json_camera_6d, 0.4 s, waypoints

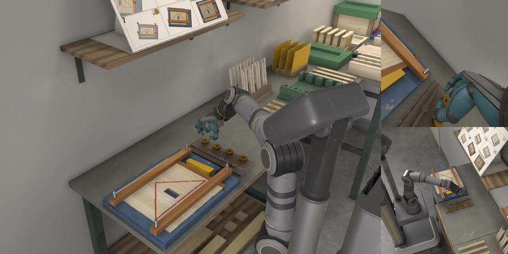R 59 38 1308, 0 85 53, -76 -34 55, 14, tips 14 21 90, 14 58 92, 5 37 62. Base. Camera 807, -1 -85 -53
{"arm": {"position": [0.059, 0.038, 1.308], "rotation": [-0.651, 0.403, -0.643, -0.759, -0.343, 0.554], "gripper": 0.014, "thumb": [0.014, 0.021, 0.090], "index": [0.014, 0.058, 0.092], "middle": [0.005, 0.037, 0.062]}, "base": [0.000, 0.000, 0.000]}

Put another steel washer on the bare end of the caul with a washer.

{"arm": {"position": [0.071, 0.062, 1.331], "rotation": [-0.652, 0.410, -0.638, -0.758, -0.345, 0.553], "gripper": 0.015, "thumb": [0.014, 0.020, 0.090], "index": [0.014, 0.058, 0.092], "middle": [0.005, 0.036, 0.062]}, "base": [0.000, 0.000, 0.000]}
